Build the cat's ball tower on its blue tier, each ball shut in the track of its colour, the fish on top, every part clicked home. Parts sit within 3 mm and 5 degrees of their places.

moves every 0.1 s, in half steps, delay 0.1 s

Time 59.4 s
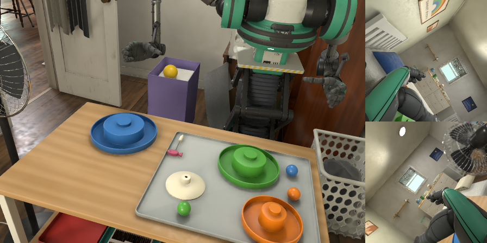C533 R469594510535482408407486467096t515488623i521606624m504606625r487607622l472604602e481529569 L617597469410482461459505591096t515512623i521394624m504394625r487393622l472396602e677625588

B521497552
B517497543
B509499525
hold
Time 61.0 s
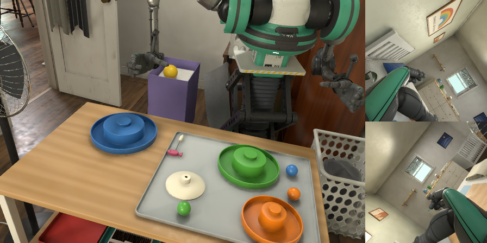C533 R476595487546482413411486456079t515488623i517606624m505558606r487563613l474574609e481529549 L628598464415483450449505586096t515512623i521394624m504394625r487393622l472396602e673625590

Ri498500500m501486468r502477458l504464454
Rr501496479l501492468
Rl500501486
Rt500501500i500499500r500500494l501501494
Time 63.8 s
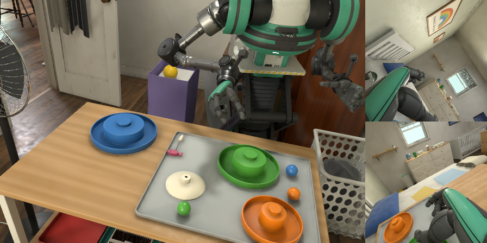C533 R544616444542550424415492448038t515511624i515583625m506544575r490540566l479539559e497614561 L628598464415483450449505586096t515512623i521394624m504394625r487393622l472396602e672625590

R540506491508500503500
R572516489513500505500e558546445
R602520486519500509500e588560427
R617522486525500511500
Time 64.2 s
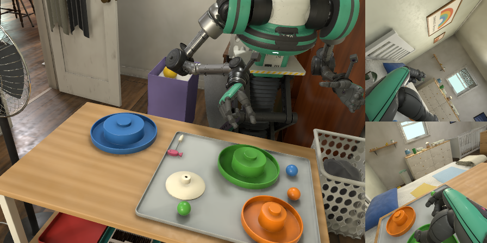C533 R557619442540558429415494448038t515511624i515583625m506544575r490540566l479539559e508622551 L628598464415483450449505586096t515512623i521394624m504394625r487393622l472396602e673625590

R618524490527498512500
R615528491528498513500e624536434
R613530492531498514500e641530448
R613534492533498515500e636512447
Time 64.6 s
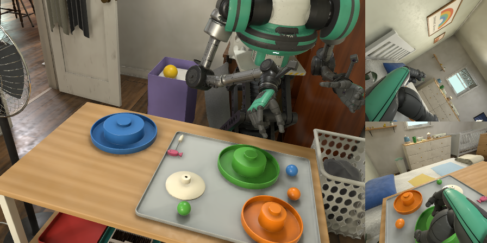C533 R580626440534574442416497446038t515511624i515583625m506544575r490540566l479539559e532630537 L628598464415483450449505586096t515512623i521394624m504394625r487393622l472396602e673625590

R605538489531498514500e607494445
R586550487525500511500e577488456
R558556487519500507500
R528552489
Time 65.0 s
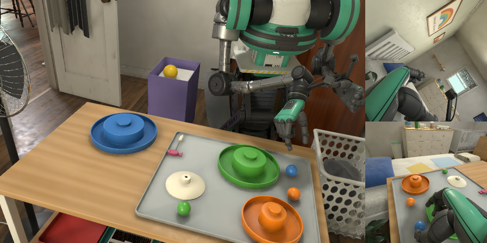C533 R598636438527586457416500446038t515511624i515583625m506544575r490540566l479539559e550628528 L628598464415483450449505586096t515512623i521394624m504394625r487393622l472396602e673625590

R510536493
R501518497500500500500
R500504500
hold
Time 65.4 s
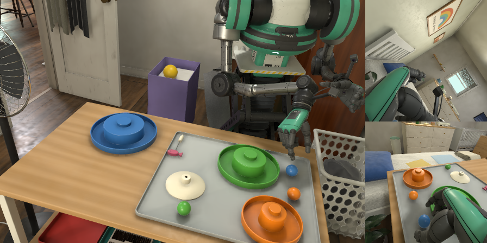C533 R599641437527587458416500446038t515511624i515583625m506544575r490540566l479539559e551628529 L628598464415483450449505586096t515512623i521394624m504394625r487393622l472396602e673625590

hold
R493512499
R485526496
R482538495
R485542496
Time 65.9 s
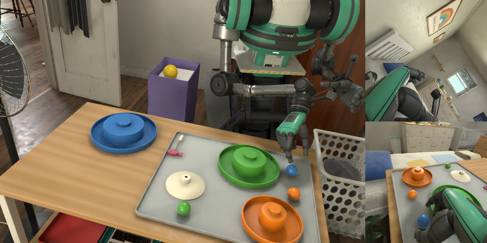C533 R596646436527587458416500446038t515511624i515583625m506544575r490540566l479539559e549629530 L628598464415483450449505586096t515512623i521394624m504394625r487393622l472396602e673625590

R491540495
R498538496t500503500i500497500
R501532497t500505500i500495500
R502526499t500505500i500495500
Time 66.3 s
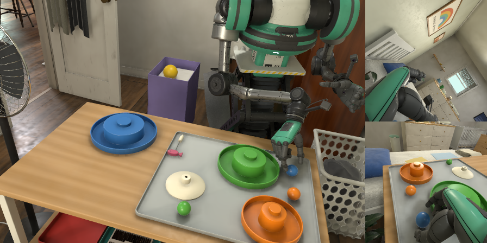C533 R596653436527587458416500446034t515513624i515580625m506544575r490540566l479539559e548630532 L628598464415483450449505586096t515512623i521394624m504394625r487393622l472396602e673625590

R500514500t500504500i500495500
R500506500t500504500i500495500
Ri500495500
Rt500504500i500495500
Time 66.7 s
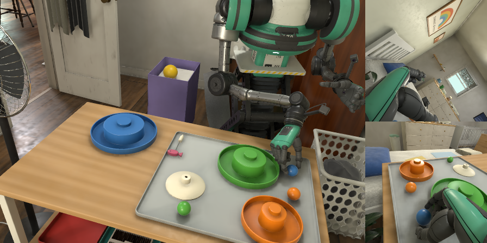C533 R596655436527587458416500446027t515518624i515575625m506544574r490540566l479539559e548630532 L628598464415483450449505586096t515512623i521394624m504394625r487393622l472396602e673625590

Rt500504500i500495500
Rt500504500i500495500
Rt500504500i500495500
Rt500504500i500495500
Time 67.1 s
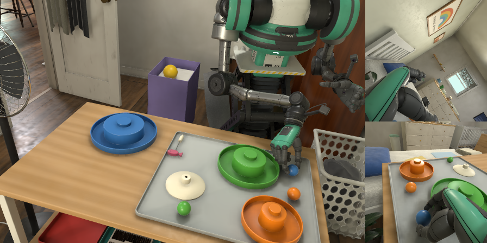C533 R596655436527587458416500446020t515522624i515570626m506544574r490540566l479539559e548630532 L628598464415483450449505586096t515512623i521394624m504394625r487393622l472396602e673625590

Rt500501500i500498500
Rt500505499i501494499m500500498r500501498l500500499
Rt500508498i501491498m501500497r500500497l500500497
Rm501500497r500500497
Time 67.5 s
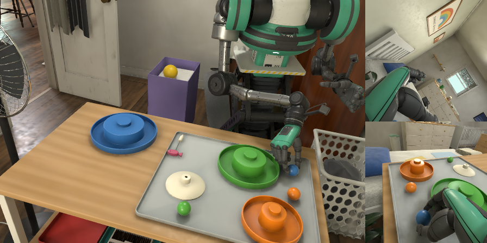C533 R596655436527587458416500446019t515523624i515569626m506544572r490540565l479539558e548630532 L628598464415483450449505586096t515512623i521394624m504394625r487393622l472396602e673625590

Rt501510498i501490497m500500497r500500497l501500497
R500488500t501508499i501492498m500500497r500500497
R500466500t501507499i501493499m500500497r500500497l501501498
R487444506500504500500t500506499i500494499m500500497r500500497l500501498e494498492
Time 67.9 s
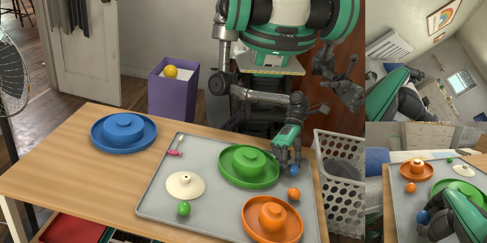C533 R596652436527587458416500446018t515523624i515568625m507544569r490540561l479540555e548630532 L628598464415483450449505586096t515512623i521394624m504394625r487393622l472396602e673625590

R466434518500510500500i500494499m500500497r500501498e486500498
R441442534500516500500e475504513
R418458546500524500500r500502500e467508533
R401472554500530500500m500500501e460510542
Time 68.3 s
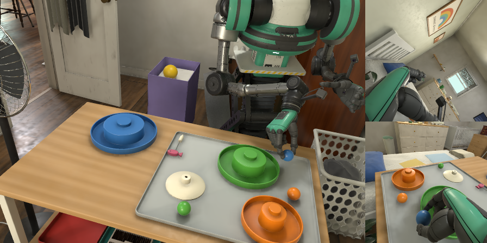C533 R585641441523586455411500455019t515523624i515569626m507544566r490541559l479541553e544630534 L628598464415483450449505586096t515512623i521394624m504394625r487393622l472396602e673625590

R396482556500532500500e457508546
R396490556501532502500t500505499i501495499l500500501
R396498556501532502500e472506563
R396510556501532502500m500500501e483506578
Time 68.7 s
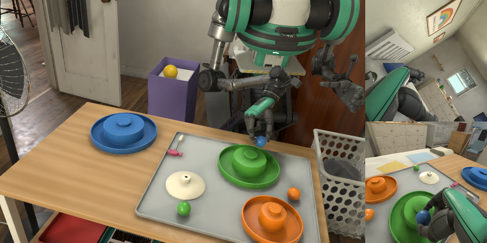C533 R565638452513586451403500475019t515522624i515569626m507544567r490542559l479541554e536632545 L628598464415483450449505586096t515512623i521394624m504394625r487393622l472396602e673625590

R396522556500532500500r500500501e485502582
R396528556498532501500e495500586
R396530556499532503500e494496584
R396526556501532502500e488490574
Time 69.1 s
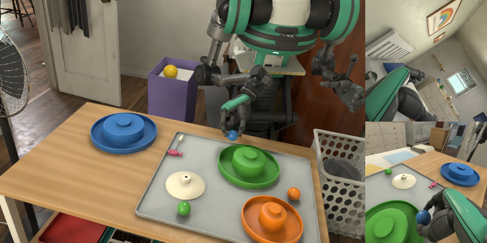C533 R544643464503586449400500495019t515522624i515569626m507544568r490542560l478541554e534632562 L628598464415483451449505586096t515512623i521394624m504394625r487393622l472396602e673625590

R396522556501532502500e478484563
R396516556501534502500
R396510556501534502500
R396504556501532502500
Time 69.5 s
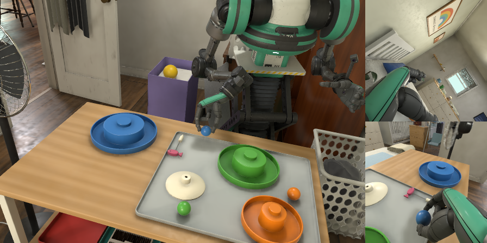C533 R522646475491586450402500518019t515522624i515569626m507544568r490542560l478541554e530629574 L628598464415483450449505586096t515512623i521394624m504394625r487393622l472396602e673625590

R396502556501532502500
R396500556500532500500
R396500556498532501500e493484534
R396500556499532503500e494486529
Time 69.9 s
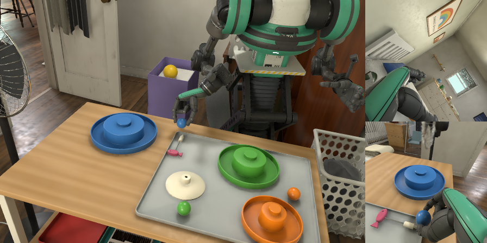C533 R501646486481586452408501538019t515522624i515569626m507544568r490542560l478541554e529625583 L628598464415483451449505586096t515512623i521394624m504394625r487393622l472396602e673625590

R396500556501532502500e496490520
R401500554501532502500e501494513
R408500549501530502500e499496507
R422500540501524502500
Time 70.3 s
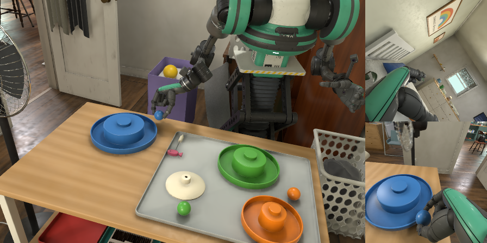C533 R481646497470585457418500557019t515522624i515569626m507544568r490542560l478541554e529624586 L628598464415483450449505586096t515512623i521394624m504394625r487393622l472396602e673625590

R442500531500518500500
R464500518500512500500
hold
R496498502
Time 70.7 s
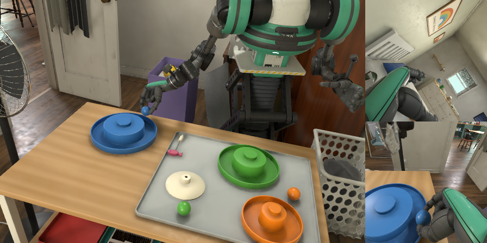C533 R472646502467585460423501564019t515522624i515569626m507544568r490542560l478541554e528624586 L628598464415483450449505586096t515512623i521394624m504394625r487393622l472396602e673625590

hold
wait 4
R501500497
hold
hold
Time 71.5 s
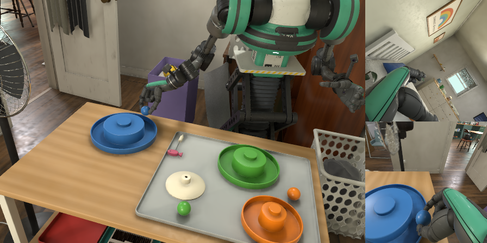C533 R472646502467585460423500564019t515522624i515569626m507544568r490542560l478541554e528624586 L628598464415483450449505586096t515512623i521394624m504394625r487393622l472396602e673625590

hold
R491510491
R484522483
R484534485
R493536494t501505500i500495499
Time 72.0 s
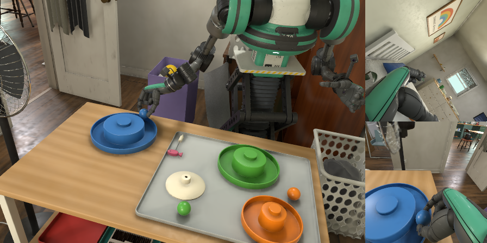C533 R470650499467585460423500564019t515522624i515569626m507544568r490542560l478541554e528625584 L628598464415483450449505586096t515512623i521394624m504394625r487393622l472396602e673625590

R500530500
R501520502
R500510500
hold
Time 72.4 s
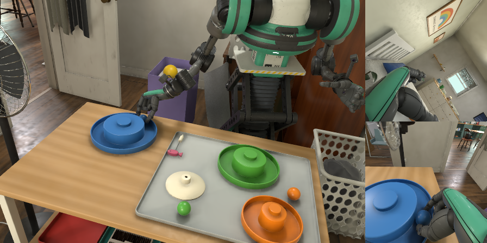C533 R469655499467585460423500564019t516522625i515569625m507544568r490542560l478541554e529625584 L628598464415483450449505586096t515512623i521394624m504394625r487393622l472396602e673625590

hold
Rt500503499i500497499
Rt500499500i500499500
Ri500501500
Rt500498500i500502500
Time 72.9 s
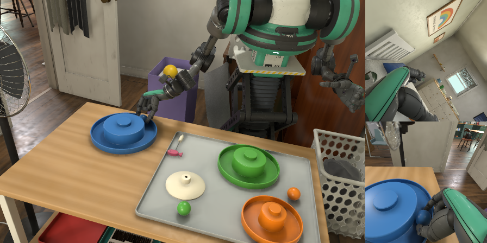C533 R469655499467585460423500564020t516521625i515569626m507544568r490542560l478541554e529625584 L628598464415483450449505586096t515512623i521394624m504394625r487393622l472396602e673625590

Rt500498500i500502500
Rt500497500i500503500
Rt499497500i500505500m500500502r500500502l500500502
Rm500500504r500498503
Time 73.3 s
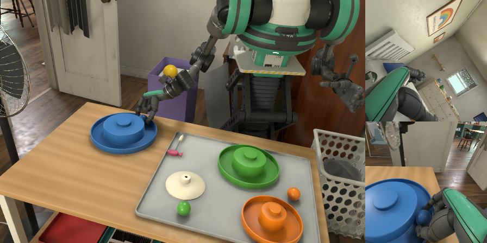C533 R469655499467585460423500564025t516518625i515573626m507544568r490542561l478541555e529625584 L628598464415483450449505586096t515512623i521394624m504394625r487393622l472396602e673625590

Rt499500500m500500505r500498503
Rr500499503l500500502
R501488502t500499500i500502500m500500503
R504468505r500500502
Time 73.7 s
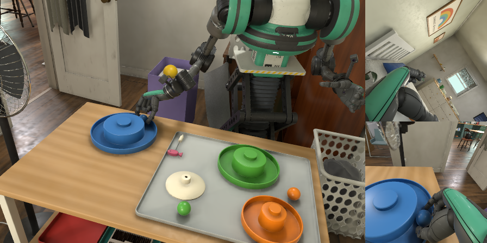C533 R469654499467585460423500564027t515518625i515576625m507544573r490540565l478540557e529625584 L628598464415483450449505586096t515512623i521394624m504394625r487393622l472396602e673625590

R508444507l500499501e488494503
R510426508e483494501
R520420500l501499502e483500488
R535428486e506518464
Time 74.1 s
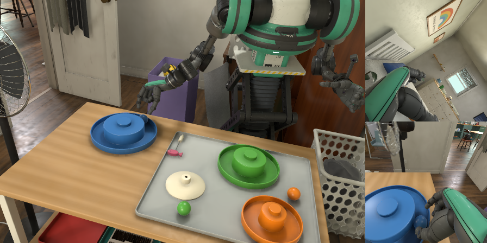C533 R473639500467585460423500564029t515517625i515577625m507544574r490540566l479539559e526624584 L628598464415483450449505586096t515512623i521394624m504394625r487393622l472396602e673625590

R542446476e516524453
R539466475e512520459
R525480482
R512492492
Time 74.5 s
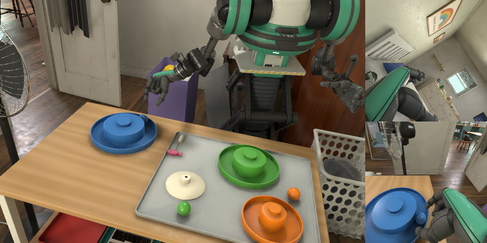C533 R479633496467585460423500564029t515517625i515577625m507544574r490540566l479539560e528628576 L628598464415483450449505586096t515512623i521394624m504394625r487393622l472396602e673625590

hold
hold
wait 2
Rt500493500i500509499m499501504r500500501
Rt499476499i502526495m498510521r499500512l500499504
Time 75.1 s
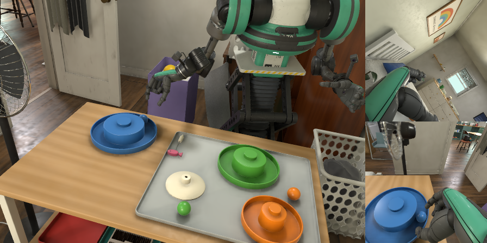C533 R480633496467585460423500564029t515516625i515578625m507544574r490540566l479539560e528628576 L628598464415483450449505586096t515512623i521394624m504394625r487393622l472396602e673625590

Rt499461492i504542488m497544540r497523541l499506528
Rt498459485i506539485m498577530r496565545l494539544
Rt499470483i505525487m499575508r497588521l491580523
Rt501485488i503512492m501545493r500567497l491574497
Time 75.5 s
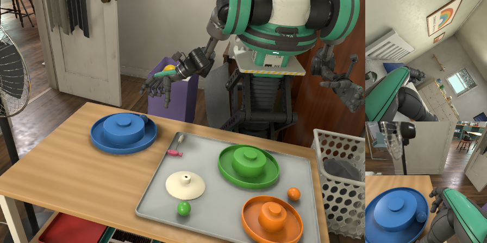C533 R480633496467585460423500564096t514473616i520622613m503602617r487581615l477560601e528628576 L628598464415483450449505586096t515512623i521394624m504394625r487393622l472396602e673625590

Rm501516493l496542481
Rr501509495l500512489
R503500497500498500500t500502502i500496503m500497503r500498502l502499501
R518500487500492500500t500508507i500490508m500491508r500491508l502496505
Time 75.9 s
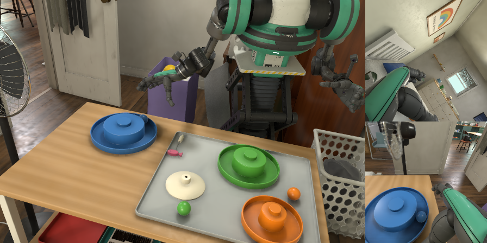C533 R480633496467585460423500564096t515464607i521630607m504630608r487630605l470621588e528628576 L628598464415483450449505586096t515512623i521394624m504394625r487393622l472396602e673625590

R536500473500486500500t500511509i500488509m500488510r500489509l501494506
R559500455500478500500t500504504i500498501m500500499r500495504l500499501
R575500444500472500500t500498498i500499501m500498501r500498501l500499501e524512476
R588498438500468500500t500499499i500498502m500497502r500498501l500499501e529514471
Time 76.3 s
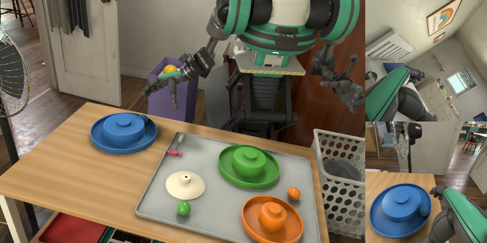C533 R491633488472585456415500553096t515471614i521621614m504623614r487620613l471617593e529629573 L628598464415483450449505586096t515512623i521394624m504394625r487393622l472396602e673625590

R592500436499466498500t500502501m500496504
R594500437499464498500m500497502
R598500440499464498500t500503502
R599500442499462498500i500499500
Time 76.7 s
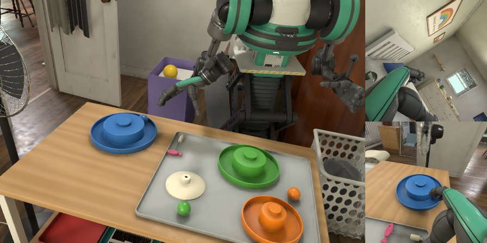C533 R507633477482586451406500534096t515474615i521618617m504619618r487618614l471615594e532631566 L628598464415483450449505586096t515512623i521394624m504394625r487393622l472396602e673625590

R599502443500462500500t500502501i500497501m500498501
R599500443500462500500i499500500m500500501e504506461
R601500443499462498500i500501500e507506457
R599500443499462498500e510504456
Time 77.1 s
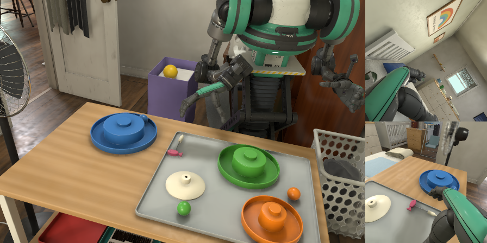C533 R528633465494586449400499509096t515476616i521617617m504618619r487618614l471615594e534632559 L628598464415483450449505586096t515512623i521394624m504394625r487393622l472396602e673625590

R599500443499462498500e510502454
R599500443499462498500e504498447
R597504442499462498500e507498448
R585520446499468498500e513498461
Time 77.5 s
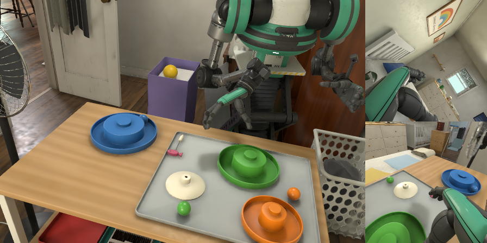C533 R551633452510586449402499480096t515476616i521617617m504618619r487618614l471615594e536632548 L628598464415483450449505586096t515512623i521394624m504394625r487393622l472396602e673625590

R568536451499474498500
R541542464
R519540478499494498500
R505526491
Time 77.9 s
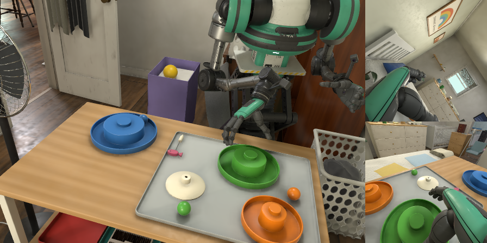C533 R561640444515586451405499469096t515476616i521617617m504618619r487618614l471615594e538632545 L628598464415483450449505586096t515512623i521394624m504394625r487393622l472396602e673625590

R499510498
hold
hold
hold
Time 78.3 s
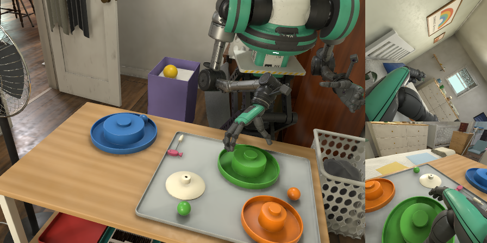C533 R561642444516585451405500468096t515476616i521617617m504618619r487618614l471615594e538632545 L628598464415483450449505586096t515512623i521394624m504394625r487393622l472396602e673625590

R501512493
R502524486
R502532486
R501534493t500501501i500496502m500496502r500498502l500498502
R501534497t500505503i500494504m500493504r500496503l500496504
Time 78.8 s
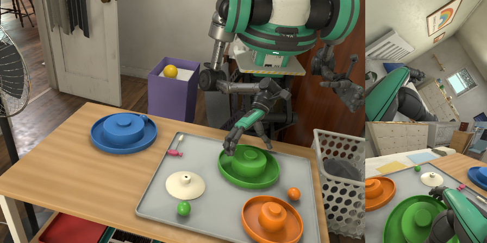C533 R562647441516585451405500469096t515476616i521617617m504618619r487618615l471615594e538632545 L628598464415483450449505586096t515512623i521394624m504394625r487393622l472396602e673625590

R502528499r500495503
R500516500i500495503m500494503r500494503l500495503
Ri500494504m500494503r500495503l500496503
Rt500501501i500494503m500495502r500496503l500495503
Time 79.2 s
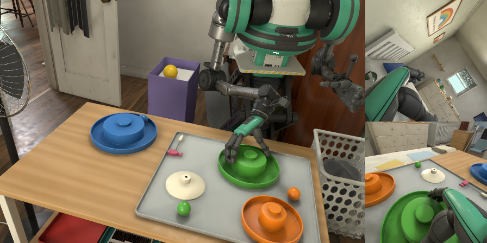C533 R562652441516585451405500469096t515481619i521610622m504610623r488612619l472609599e538632546 L628598464415483450449505586096t515512623i521394624m504394625r487393622l472396602e673625590

Rt500502501i500495502m500495501r500496503l500495503
Rt500505503i500501500m500495501r500495502l501496503
Rt500505503m500495501r500493501
Ri500501499m500494500
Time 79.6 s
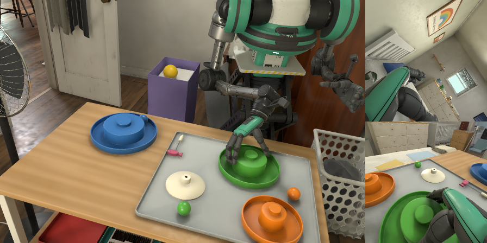C533 R562652441516585451405500469096t515483621i521608623m504604625r488606622l472604602e538632546 L628598464415483450449505586096t515512623i521394624m504394625r487393622l472396602e673625590

Rt500510503i500494502m500497500r500495500l500497502
Rt500527505i499486504m500492501l500496502
Rt501544504i499478505m500487501
Rt501548502i499475505m500484501
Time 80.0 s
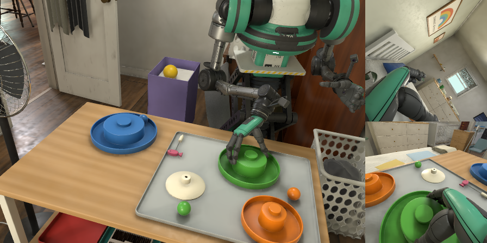C533 R562651441516585451405500468096t515489623i521607624m504605625r488601622l472599605e538632546 L628598464415483450449505586096t515512623i521394624m504394625r487393622l472396602e673625590

Rt500547502i499470506m500479500r500493501
Rt500547502i499469506m501478500l500498501
R499492498
R502472499t500549502
